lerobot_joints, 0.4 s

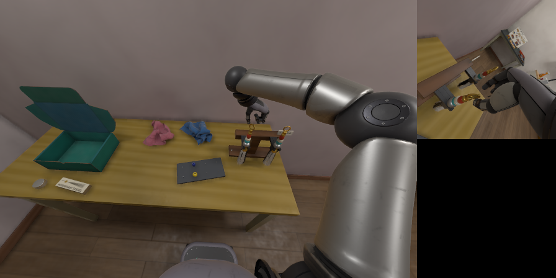R joints 129 21 50 81 -79 -100 127, 542 -156 326, 0 0 -100, 10 -100 0, 15, tips 12 20 105, 12 59 106, 6 37 63, -8 33 56. Torso joints 844. Base. Camera 129 2 693, 65 3 -76, 5 -100 0
{"j1.pos": 129.0, "j2.pos": 20.8, "j3.pos": 50.2, "j4.pos": 80.9, "j5.pos": -78.8, "j6.pos": -99.6, "j7.pos": 127.5, "grip.pos": 18, "thumb_x.pos": 12.2, "thumb_y.pos": 20.4, "thumb_z.pos": 104.9, "index_x.pos": 12.3, "index_y.pos": 58.7, "index_z.pos": 105.9, "middle_x.pos": 5.7, "middle_y.pos": 36.7, "middle_z.pos": 62.5, "ring_x.pos": -8.3, "ring_y.pos": 33.4, "ring_z.pos": 55.7, "t1.pos": 843.7, "forward.pos": 0.0, "left.pos": 0.0, "turn_left.pos": 0.0}

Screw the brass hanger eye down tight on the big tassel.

{"j1.pos": 129.0, "j2.pos": 20.8, "j3.pos": 50.2, "j4.pos": 80.9, "j5.pos": -78.8, "j6.pos": -99.6, "j7.pos": 127.5, "grip.pos": 97, "thumb_x.pos": 13.1, "thumb_y.pos": -9.9, "thumb_z.pos": 103.0, "index_x.pos": 17.4, "index_y.pos": 88.7, "index_z.pos": 104.1, "middle_x.pos": 2.9, "middle_y.pos": 81.8, "middle_z.pos": 105.1, "ring_x.pos": -10.3, "ring_y.pos": 75.8, "ring_z.pos": 102.7, "t1.pos": 843.7, "forward.pos": -0.2, "left.pos": -0.1, "turn_left.pos": 0.0}
